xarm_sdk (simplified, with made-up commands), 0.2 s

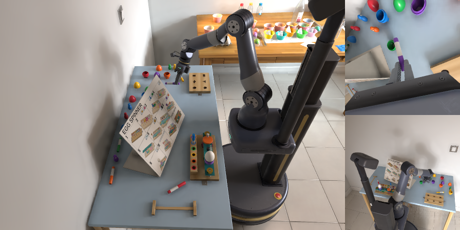R 474 -214 121, 32 23 -92, -27 -91 -32, 12. Base. Camera 395 920 957, 7 -71 -70, -100 -6 -5
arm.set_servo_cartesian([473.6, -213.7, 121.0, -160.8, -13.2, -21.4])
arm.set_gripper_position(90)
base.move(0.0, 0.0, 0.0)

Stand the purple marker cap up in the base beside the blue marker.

arm.set_servo_cartesian([437.0, -188.3, 139.2, -153.5, -3.2, -30.1])
arm.set_gripper_position(0)
base.move(-0.1, 0.2, 0.0)
